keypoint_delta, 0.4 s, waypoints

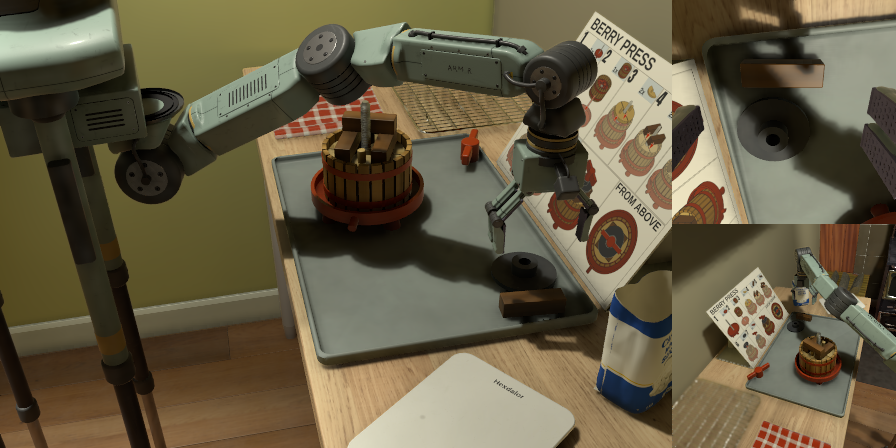R 258 636 896, 0 100 0, -100 0 -8, 109. Base. Camera 772, -2 56 83, 100 4 0

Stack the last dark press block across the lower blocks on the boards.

R501599500501499498501502501 B500500500
